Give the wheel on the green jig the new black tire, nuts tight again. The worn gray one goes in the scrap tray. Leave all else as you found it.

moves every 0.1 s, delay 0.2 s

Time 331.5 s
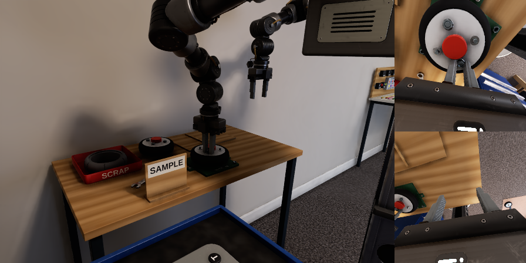C518 R570549535500600500580500559070e617453563 L511588463500600500584500445019e483485420

L502500499500439500500
L501500499500463500491
L500500499500506500500e500496503
L499500500500543500500
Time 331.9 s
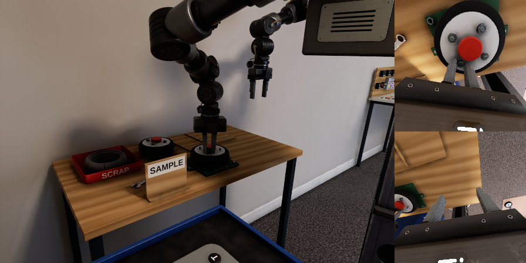C518 R570549535500600500580500559070e617453563 L512588463500600500597500522019e483491417

L499500501500559500500
L499500501500563500500
L499500501500562500500e500482511
L499500500500537500510
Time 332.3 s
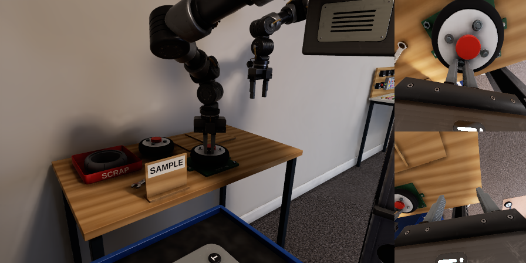C518 R570549535500600500580500559070e616453563 L512588462500600500599500490013e483489418

L500500500500494500506
L501500499500456500500
L501500499500440500500e500516490
L501500499500438501500
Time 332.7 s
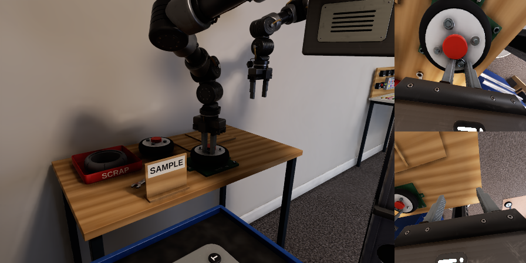C518 R570549535500600500580500559070e616453563 L511588463500600500584500445023e483485421

L501500500500438500500
L501500500500463500491
L499500500500506500500e499496501
L499500500500544500500
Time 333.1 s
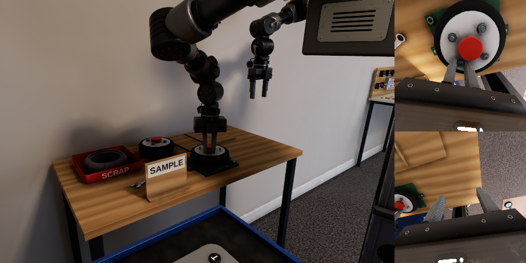C518 R570549535500600500580500559070e617453563 L512588462500600500597500523019e483491417

L499500500500560500500
L499500500500562500500
L499500500500562500500e500482511
L499500500500537500506
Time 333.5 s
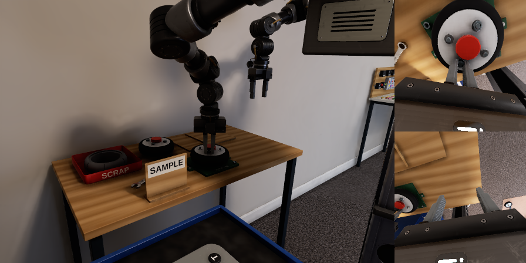C518 R570549535500600500580500559070e616453563 L512588463500600500599500489013e483489418

L500499500500493500500
L501499500500456500500
L501500499500440500500
L501500499500438501500e501515491
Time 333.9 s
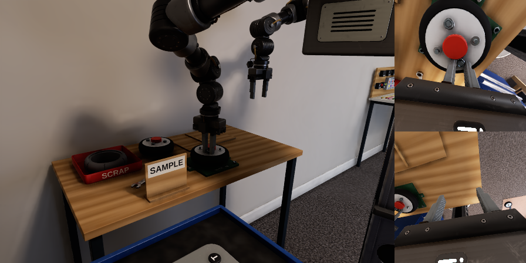C518 R570549535500600500580500559070e616453563 L512588463500600500584500446019e483485421

L501500500500439500500
L501500501500463500491
L500501500500506500500
L499500500500544500500e498487507
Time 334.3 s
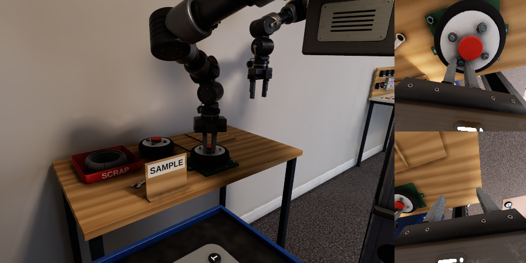C518 R570549535500600500580500559070e616453563 L512587463500600500597500523019e483491417

L499500500500560500500
L499499500500562500500
L499499500500561500500e500483510
L499499500500536500506
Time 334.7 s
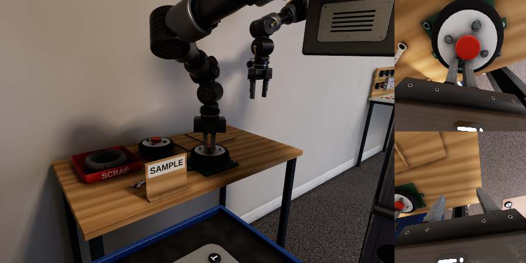C518 R570549535500600500580500559070e616453563 L512588463500600500600500499013e483488418

L500499500500493500500
L500499499500456500500
L501499499500440500500e500515491
L501500499500439501500
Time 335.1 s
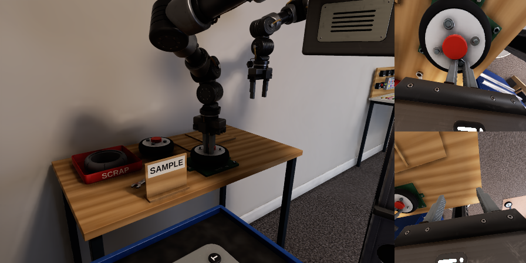C518 R570549535500600500580500559070e617453563 L512588463500600499581500441013e483485421

L502500500500438501500
L501501500500462500491
L500500500500507500500
L499500500500544500500e498486507
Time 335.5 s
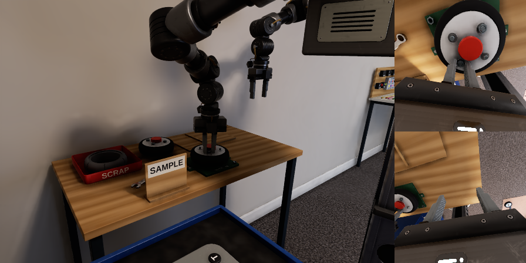C518 R570549535500600500580500559070e617453563 L512587463500600500599500513019e483491417

L499500500500559500500
L499500500500562500500
L499500500500562500500e500484510
L499500500500550500500
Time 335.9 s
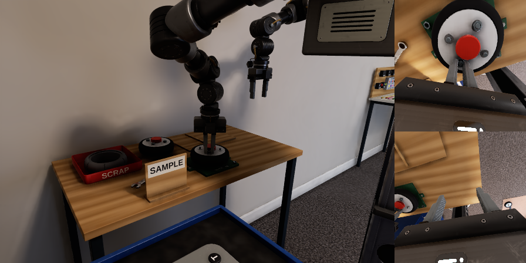C518 R570549535500600500580500559070e616453563 L512588463500600500599500490013e483489418

L499500500500528500500
hold
hold
hold
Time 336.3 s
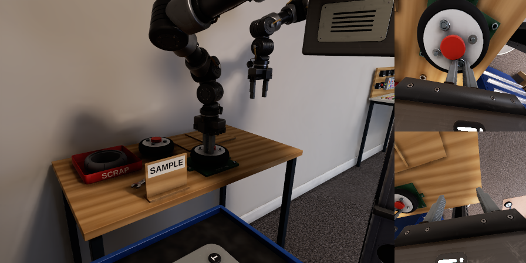C518 R570549535500600500580500559070e616453563 L512588463500600500573500431013e483484421

L500499500500477500506
L501499500500454500500e499511492
L501500500500440500500
L501500499500438500500
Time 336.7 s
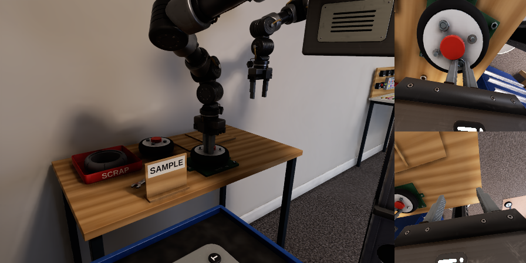C518 R570549535500600500580500559070e617453563 L511588463500600500573500432013e483484421

L502500499500438500500e501515492
L501500500500446500491
L500500500500484500500
L499500500500527500500
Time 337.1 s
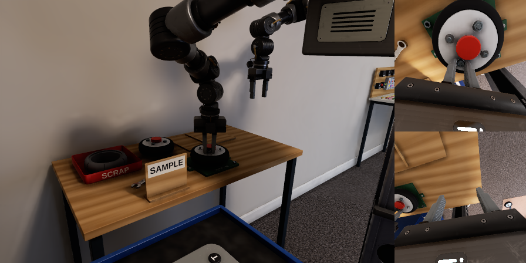C518 R570549535500600500580500559070e617453563 L512588463500600500599500513019e483491417

L499500500500554500500
L499500500500561500500e499482510
L499500500500562500500
L499500500500554500510
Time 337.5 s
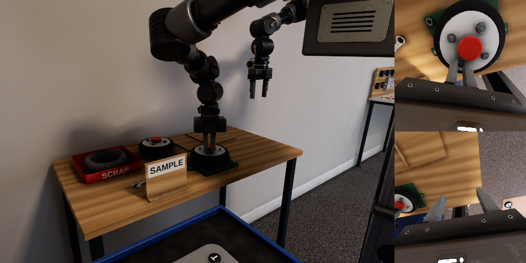C518 R570549535500600500580500559070e617453563 L512588463500600500600500510013e483490417

L500499500500515500506
L500499500500473500500e500506496
L501500499500446500500
L501500499500438501500
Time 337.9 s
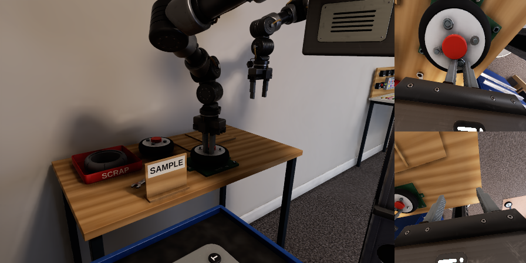C518 R570549535500600500580500559070e617453563 L512588463500600500581500441022e483485420

L502501499500438500500e502516492
L501500500500446500491
L499500500500484500500
L500500500500527500500
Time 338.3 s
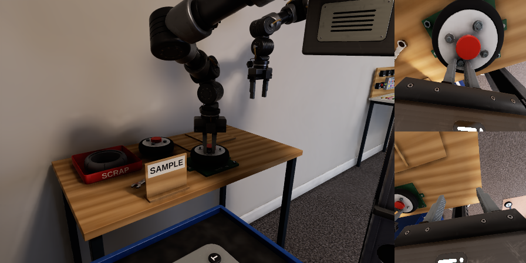C518 R570549535500600500580500559070e616453563 L512588462500600500599500513019e483491417

L499500500500555500500
L499500500500561500500e499483511
L499500500500563500500
L499500500500554500510
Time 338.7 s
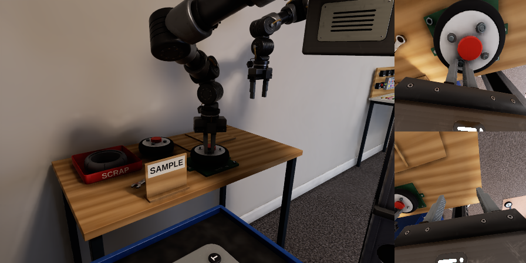C518 R570549535500600500580500559070e616453563 L512588463500600500600500500013e483490417

L499500500500516500506
L500500500500473500500e500506496
L501500499500445500500
L501499499500438501500
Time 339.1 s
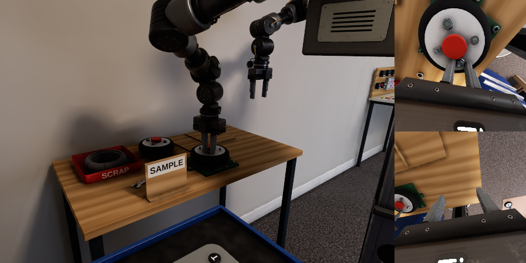C518 R570549535500600500580500559070e616453563 L512588463500600500579500439022e483485420

L502500499500438500500e502516492
L501500500500445500491
L500500500500484500500
L500500500500527500500
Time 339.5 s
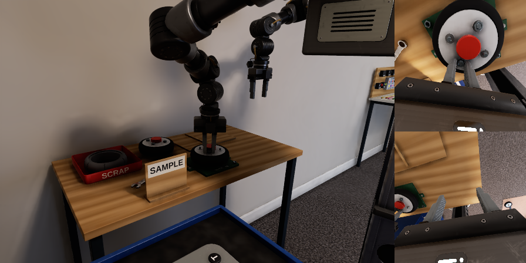C518 R570549535500600500580500559070e617453563 L512588462500600500599500513019e483491417

L499500500500555500500
L499500501500561500500e499483510
L499500501500562500500
L499500501500555500506
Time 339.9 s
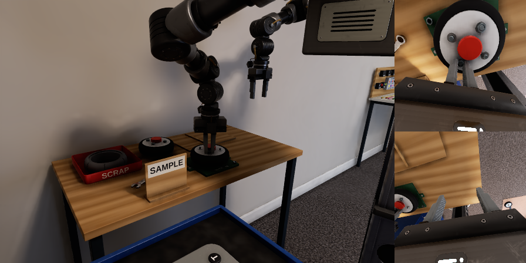C518 R570549535500600500580500559070e616453563 L512588462500600500600500500013e483490417

L500500500500516500500e500496503
L500500500500473500500
L501500499501446500500
L500500499500439500500e500515490
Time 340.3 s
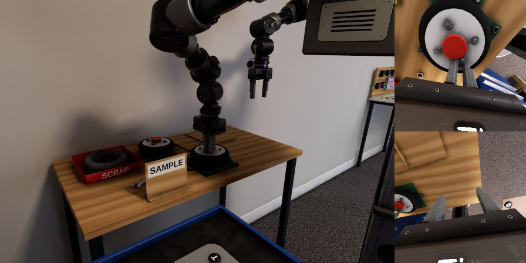C518 R570549535500600500580500559070e616453563 L512588463500600499581500441013e483485421

L502500499500438500500
L501500500500445500491
L501500500500483500500
L499500500500527500500e499491505
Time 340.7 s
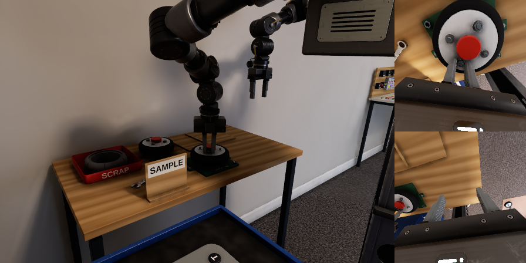C518 R570549535500600500580500559070e617453563 L512588463500600500599500512019e483490417

L499500501500555500500
L499500500500562500500
L499500500500562500500e499483510
L499500501501558500500
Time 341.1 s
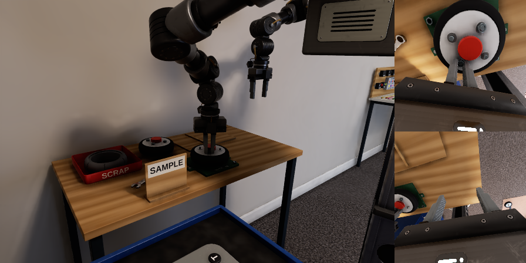C518 R570549535500600500580500559070e616453563 L512588462500600500600500500013e483490418

L499499501500539500500
L499499500500518500500
hold
hold
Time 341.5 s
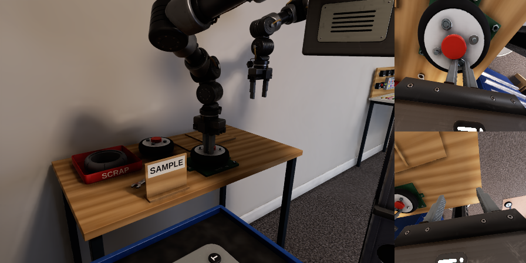C518 R570549535500600500580500559070e616453563 L511588463500600500574500433013e483484421

hold
hold
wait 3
L500498500500477501506
L501498499500454501500e499510493
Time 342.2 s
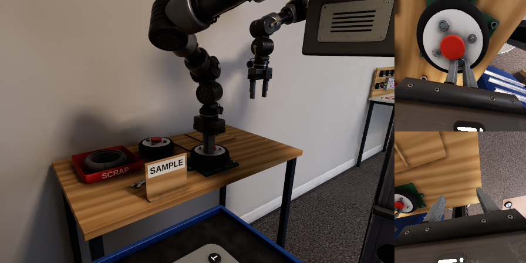C518 R570549535500600500580500559070e617453563 L511588463500600500572499431013e483484421

L501499499500439500500
L501500499500439500500
L502501499500438500500e502516491
L502500500500446500491
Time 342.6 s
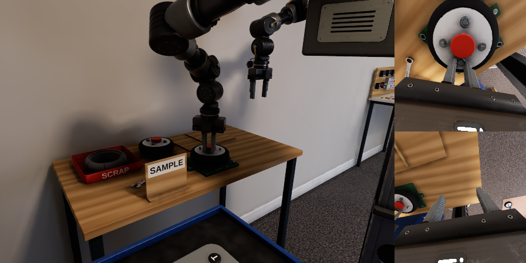C518 R570549535500600500580500559070e617453563 L511587463500600500598500482019e483487419

L501500500500484500500
L500500500500527500500
L499500500500554500500e498485508
L498500500500562500500
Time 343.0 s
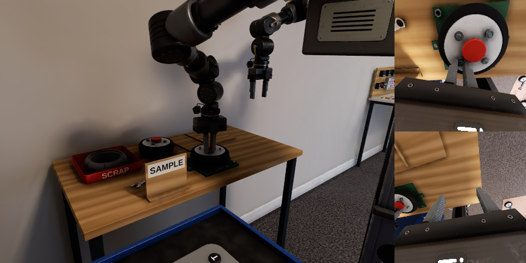C518 R570549535500600500580500559070e616453563 L512587462500600500594500534013e483492416

L498500501500562500500
L499500501500555500510e500484509
L500500500500515500506
L500500500500473500500
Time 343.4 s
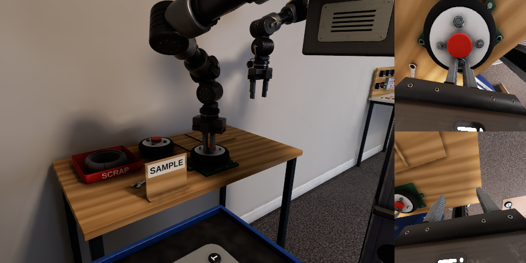C518 R570549535500600500580500559070e616453563 L511587462500600500591500459013e483487419

L501500499500446500500
L501499499500439501500e500515491
L502500499500438501500
L501500500500446500491
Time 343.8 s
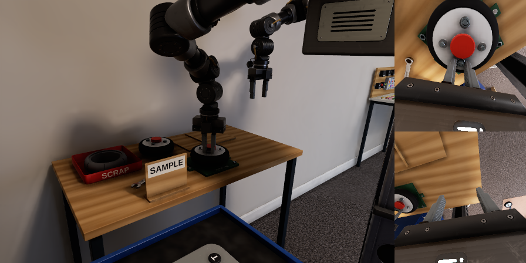C518 R570549535500600500580500559070e616453563 L512588463501600500598499482019e483488418

L500500500500484500500
L499500500500527500500e499491504
L499500500500555500500
L499500500500561500500
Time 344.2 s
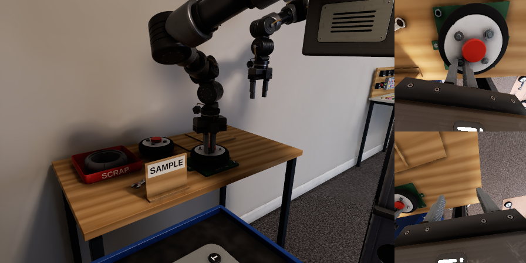C518 R570549535500600500580500559070e617453563 L512587462500600500596500528013e483493416

L499500500500561500500e499483510
L499500500500554500506
L499500500500516500500
L500500500500473500500
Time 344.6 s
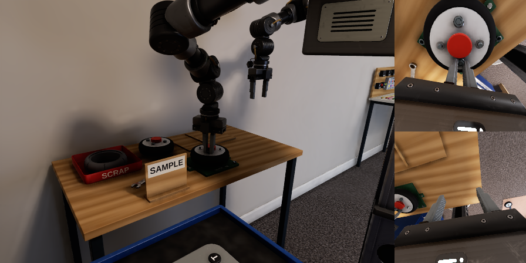C518 R570549535500600500580500559070e616453563 L512587463500600500587500451013e483487419

L501500499500445500500e500514491
L501500499500439500500
L502500499500439500500
L501500500500446500491
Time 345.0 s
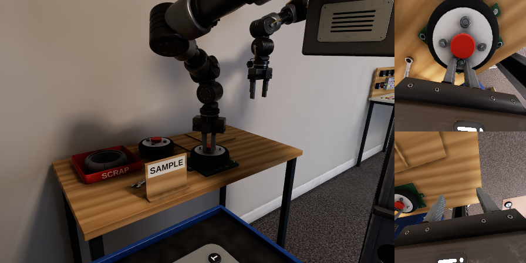C518 R570549535500600500580500559070e617453563 L512587462500600500598500482019e483488419

L500500500500483500500e500502499
L499500500500527500500
L499499500500555500500
L499499500500561500500
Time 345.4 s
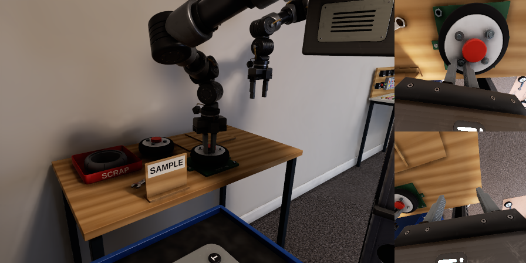C518 R570549535500600500580500559070e617453563 L512588462500600500596500529013e483493416

L499499501500562500500e499482510
L499499501500555500506
L500499500500517500500
L501499500500473500500
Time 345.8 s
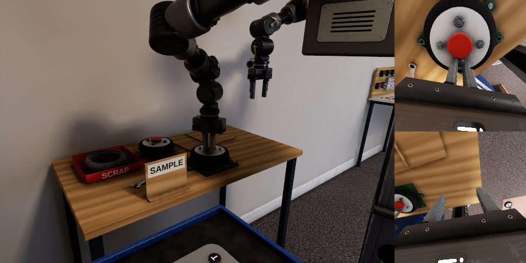C518 R570549535500600500580500559070e617453563 L511588463500600500587500451013e483487419

L501499499500445500500e499513490
L501499499500439500500
L501499500500439500500
L501499500500445501495
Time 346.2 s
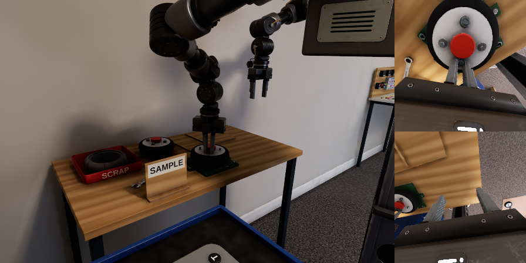C518 R570549535500600500580500559070e617453563 L512588462500600500598500482013e483488419

L500500500500484501500e501503499
L500501499500526500500
L499500500500554500500
L499500500500561500500e498483509
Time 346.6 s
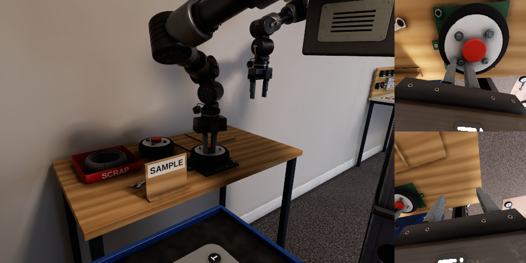C518 R570549535500600500580500559070e617453563 L512587462500600500596500528015e483493416

L499500500500562500500
L499500500500558500496
L499500500500539500505
L499499500500518500500
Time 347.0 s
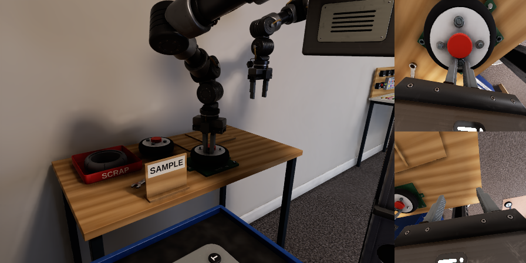C518 R570549535500600500580500559070e616453563 L512588462500600500587500451013e483487419

hold
hold
hold
hold
L500499500500477500510e500505497
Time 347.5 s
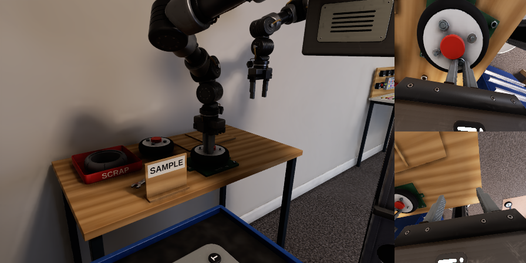C518 R570549535500600500580500559070e617453563 L511588463500600500572500431013e483484421

L501499500500454500506
L501499499500440500500e500514491
L502500499500439500500
L502501500500438500500
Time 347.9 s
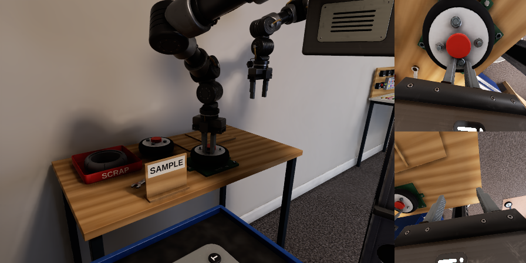C518 R570549535500600500580500559070e617453563 L511587463500600500588500453019e483486419

L501501500500445500491e502514493
L500500500500483500500
L499500500500528500500
L499500500500555500500
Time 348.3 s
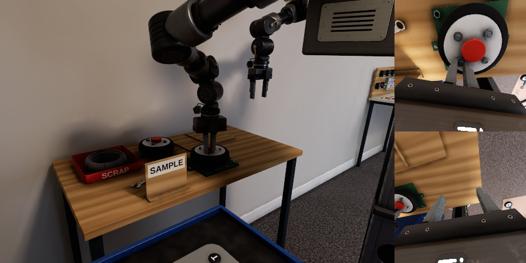C518 R570549535500600500580500559070e616453563 L512587463500600500595500531014e483492416

L499500500500562500500e499484510
L499500500500562500500
L499499500500554500510
L500499500500516500506e500494503
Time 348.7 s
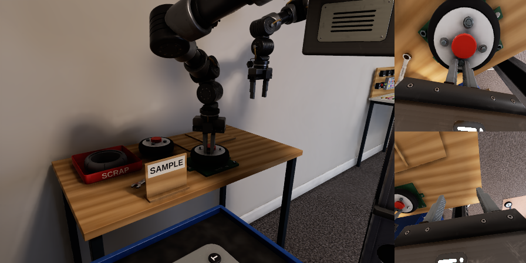C518 R570549535500600500580500559070e616453563 L512588463500600500598500479013e483489418

L500499500500474500500
L501499499500446500500
L501500499500439501500e500516490
L502501499500437501500
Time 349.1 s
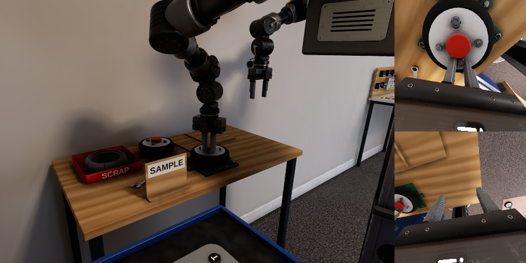C518 R570549535500600500580500559070e616453563 L511587463500600500592499462019e483486420

L501501500500446500491
L500500500500484500500e500503498
L499500500500527500500
L499500500500555500500
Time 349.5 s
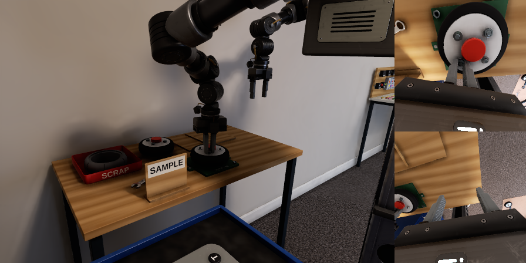C518 R570549535500600500580500559070e617453563 L512587462500600500593500536013e483493416

L499500500500561500500e499483509
L499500501500562500500
L499500501500554500506
L500500500500516500500
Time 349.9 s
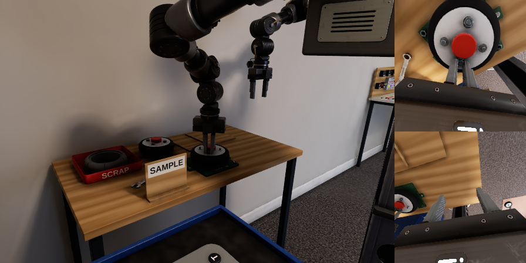C518 R570549535500600500580500559070e617453563 L512587462500600500595500469013e483489418

L500500500500473500500e499506496
L501500499500446500500
L501500500500438500500
L502500499500438500500e501515491
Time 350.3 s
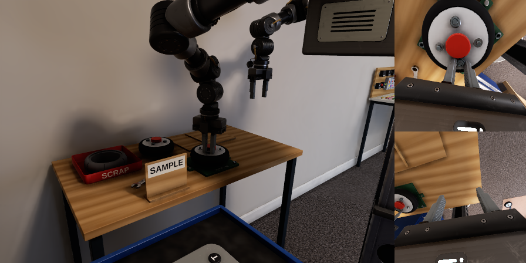C518 R570549535500600500580500559070e616453563 L511587463500600500593500462019e483486419

L501500500500445500491
L500499500500484500500
L499500500500527500500
L499500500500555500500
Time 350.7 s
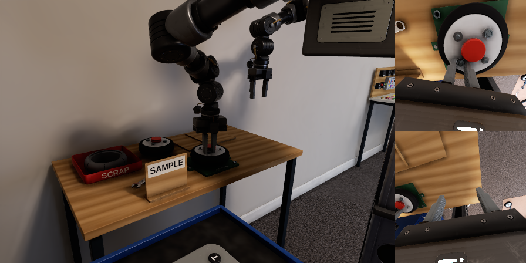C518 R570549535500600500580500559070e617453563 L512587463500600500593500536014e483492416

L499500500500561500500e499482510
L499500500500562500500
L499500500501554500510
L500500500500516500506
